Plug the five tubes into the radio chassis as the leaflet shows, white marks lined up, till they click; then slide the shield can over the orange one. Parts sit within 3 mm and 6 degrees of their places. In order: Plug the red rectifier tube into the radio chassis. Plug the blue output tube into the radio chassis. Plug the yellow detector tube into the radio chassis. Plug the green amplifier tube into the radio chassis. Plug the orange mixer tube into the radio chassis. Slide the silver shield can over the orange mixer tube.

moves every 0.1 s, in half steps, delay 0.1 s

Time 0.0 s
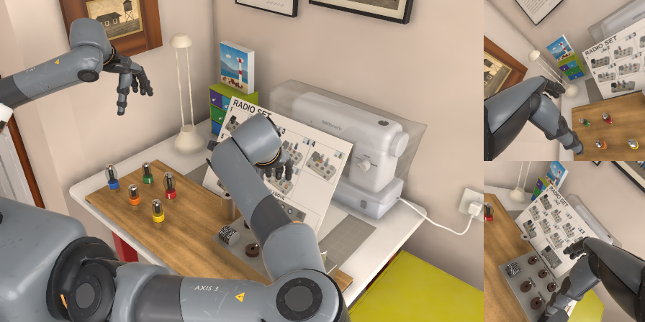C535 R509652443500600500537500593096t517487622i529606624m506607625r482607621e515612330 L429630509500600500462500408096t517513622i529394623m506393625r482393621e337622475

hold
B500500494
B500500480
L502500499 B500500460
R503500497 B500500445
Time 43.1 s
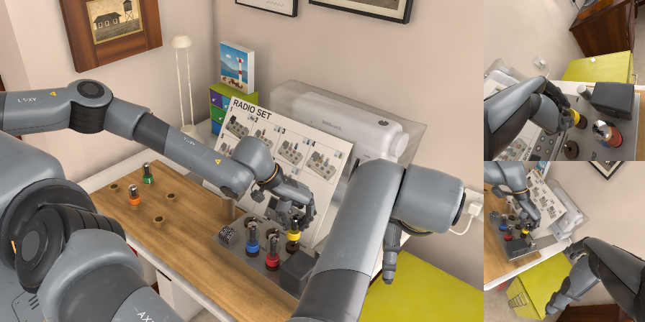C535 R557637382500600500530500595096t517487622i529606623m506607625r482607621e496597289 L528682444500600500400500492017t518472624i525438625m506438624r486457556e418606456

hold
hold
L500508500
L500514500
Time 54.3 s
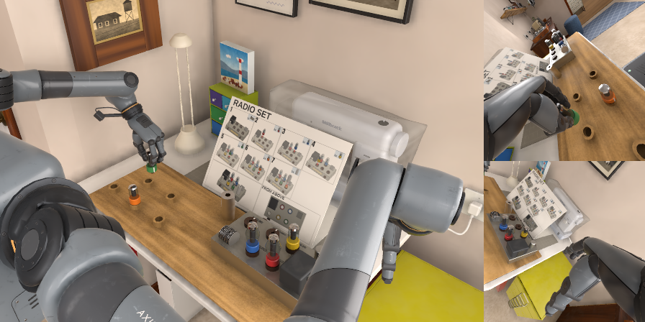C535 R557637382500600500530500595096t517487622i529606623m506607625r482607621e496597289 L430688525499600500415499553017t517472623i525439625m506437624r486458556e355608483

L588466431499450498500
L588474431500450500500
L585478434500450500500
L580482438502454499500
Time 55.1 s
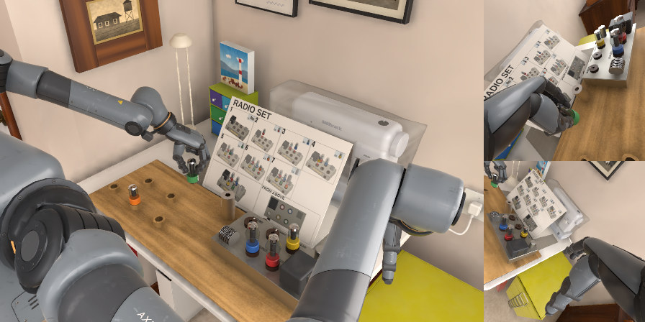C535 R557636382500600500530500595096t517487622i529606623m506607625r482607621e496597289 L466678496499600499401499486017t517472623i525439625m506437624r486458556e356597485

L594490430504446498500
L598492428502446499500
L597494427502446499500
L595496427502448499500e621532458
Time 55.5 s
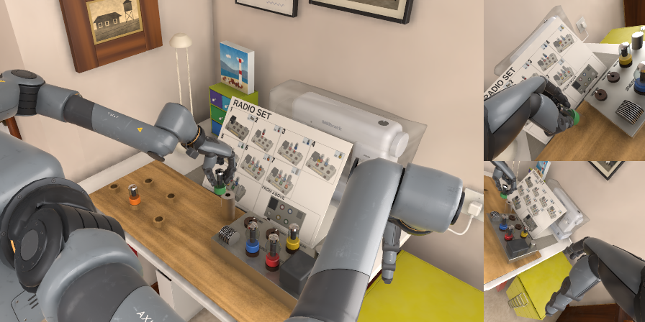C535 R557637382500600500530500595096t517487622i529606623m506607625r482607621e496597289 L486676480500600498414499449017t517472623i525439625m506437624r486458556e372610482

L595498427503446501500e632518442
L593504428503446501500e631516425
L588508431503450501500e626504412
L577512440503458501500e606500408
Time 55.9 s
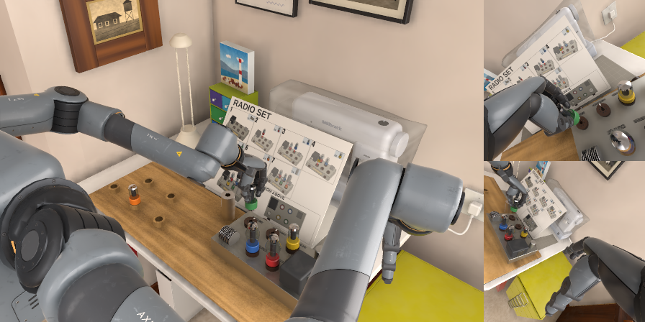C535 R557637382500600500530500595096t517487622i529606623m506607625r482607621e496597289 L506676465500600499440499420017t517472623i525439625m506437624r486458556e399616470

L553516456502468499500
L529518475502478499500
L511516491502488499500
L502514499
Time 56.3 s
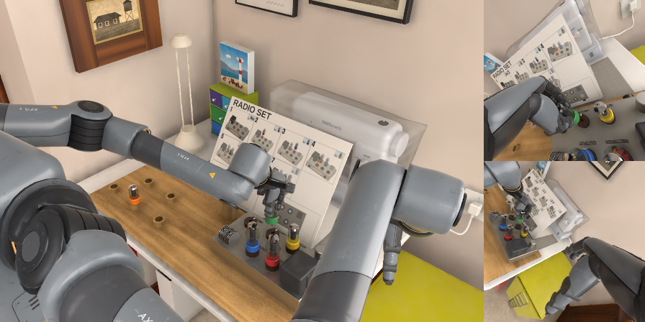C535 R557637381500600500530500595096t517487622i529606623m506607625r482607621e496597289 L517679456500600499458499409017t517472623i525439625m506437624r486458556e416617454

L500514500500498500500
L500510500
L500504500
hold
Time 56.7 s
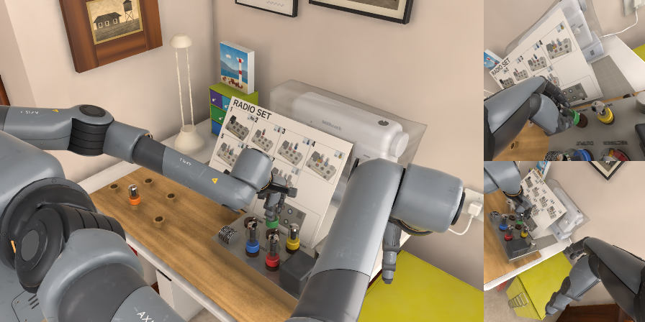C535 R557637382500600500530500595096t517487622i529606623m506607625r482607621e496597289 L517682456500600499460500409017t517472623i525439625m506437624r486458556e417618451

hold
L498500501
hold
hold
L504506500503502501500e505492496
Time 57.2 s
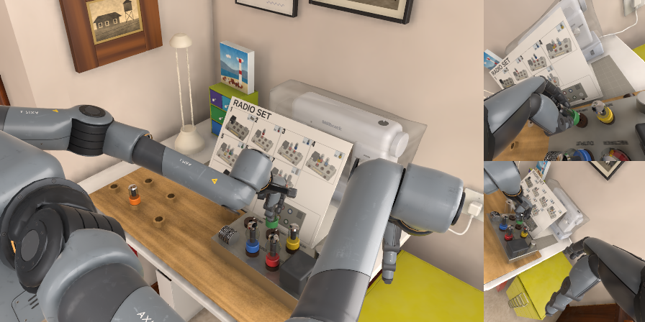C535 R557637382500600500530500595096t517487622i529606623m506607625r482607621e496597289 L517682456500600500460500409017t517472623i525439625m506437624r486458556e417618451

L504512500504504500500e510494494
L504516500e506494493
L500518500e505498496
L500514500e505496496
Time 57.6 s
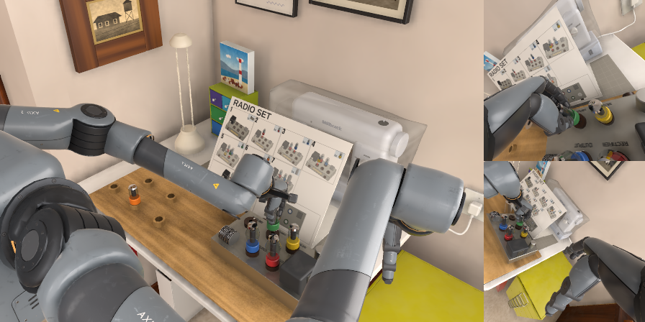C535 R557637382500600500530500595096t517487622i529606623m506607625r482607621e496597289 L517685456500600501458501409017t517472623i525439625m506437624r486458556e418617450

L500512500e506494498
L500510500e506492498
L498510501e504494498
hold
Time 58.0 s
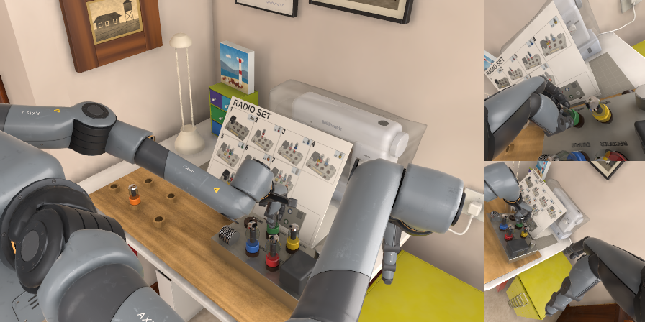C535 R557637382500600500530500595096t517487622i529606623m506607625r482607621e496597289 L517688456500600501458501409017t517472623i525439625m506437624r486458556e419616450

L500502500
hold
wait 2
L500504500
L500508500e504494498
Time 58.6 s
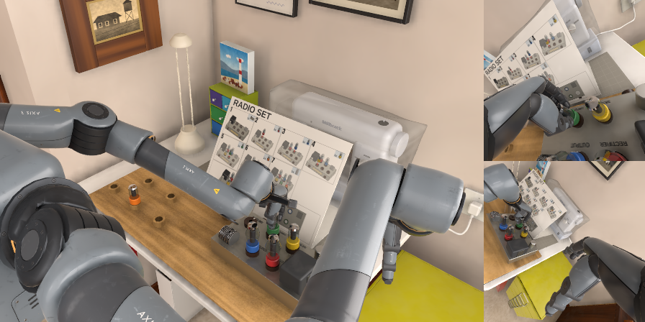C535 R557637382500600500530500595096t517487622i529606623m506607625r482607621e496597289 L517689456500600501458501409017t517472623i525439625m506437624r486458556e420616449

L498510501e506488500
L498512501e506492498
L500516500
L498520501
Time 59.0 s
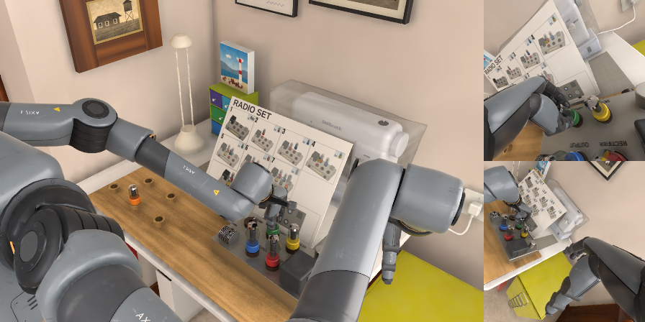C535 R557636381500600500530500595096t517487622i529606623m506607625r482607621e496597289 L517690456500600502458502409017t517472623i525439625m506437624r486458556e421614449

L498524501
L498528501
L500532500
L501502502
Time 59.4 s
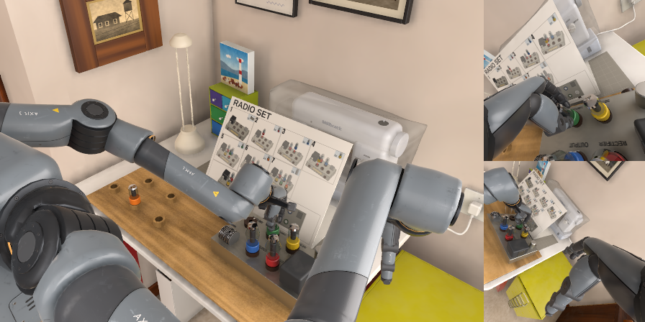C535 R557636381500600500530500595096t517487622i529606623m506607625r482607621e496597289 L517690456501600502458502409017t517472623i525439625m506438624r486458556e421614448

L501502502
hold
hold
hold
